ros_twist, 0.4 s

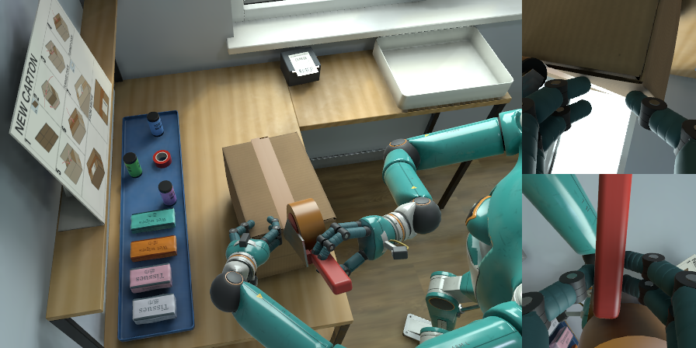R 465 273 386, 68 73 11, 29 -40 87, 16, tips 0 -17 145, 12 17 146, -12 15 146. L 628 176 251, 8 -87 -48, 96 20 -20, 30, tips 0 23 145, 12 -24 147, -12 -23 147. Base. Camera 437 638 1144, 22 -54 -81, -94 -35 -2

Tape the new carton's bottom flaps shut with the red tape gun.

right_twist: {linear: {x: -0.036, y: 0.052, z: -0.137}, angular: {x: -0.56, y: -0.41, z: -0.01}}
right_gripper: {position: 0.001}
right_thumb: {thumb_x: 0.000, thumb_y: 0.000, thumb_z: 0.000}
right_index: {index_x: 0.000, index_y: 0.000, index_z: 0.000}
right_middle: {middle_x: 0.000, middle_y: 0.000, middle_z: 0.000}
left_twist: {linear: {x: 0.000, y: 0.000, z: 0.000}, angular: {x: 0.00, y: 0.00, z: 0.00}}
left_gripper: {position: 0.042}
left_thumb: {thumb_x: 0.000, thumb_y: 0.000, thumb_z: 0.000}
left_index: {index_x: 0.000, index_y: 0.000, index_z: 0.000}
left_middle: {middle_x: 0.000, middle_y: 0.000, middle_z: 0.000}
cmd_vel: {linear: {x: 0.000, y: 0.000}, angular: {z: 0.000}}
